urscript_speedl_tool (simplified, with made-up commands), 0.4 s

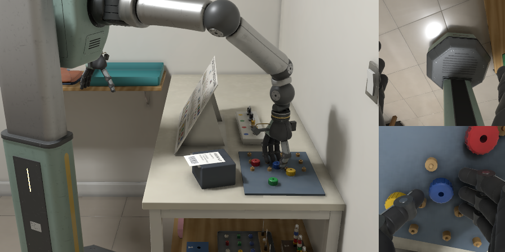R 284 686 1405, 0 100 0, -34 0 94, 39, tips 0 -30 145, 23 27 147, 0 27 147, -23 27 147. L -408 609 2006, 0 100 0, 90 0 -44, 126, tips 0 76 145, 23 -74 147, 0 -74 147, -23 -74 147. Base. Camera 721, 0 37 93, 100 1 0

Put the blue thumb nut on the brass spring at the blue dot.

right: speedl(in_tool([0.001, 0.002, 0.015, 0.00, 0.00, 0.00]), a=5)
right: rq_move(175)
right: set_thumb([0.000, 0.000, 0.000])
right: set_index([0.000, -0.004, 0.000])
right: set_middle([0.000, -0.003, 0.000])
right: set_ring([0.000, -0.004, 0.000])
left: speedl(in_tool([0.000, 0.000, 0.000, 0.00, 0.00, 0.00]), a=5)
left: rq_move(0)
left: set_thumb([0.000, 0.000, 0.000])
left: set_index([0.000, 0.000, 0.000])
left: set_middle([0.000, 0.000, 0.000])
left: set_ring([0.000, 0.000, 0.000])
set_base([0.000, 0.000, 0.000])
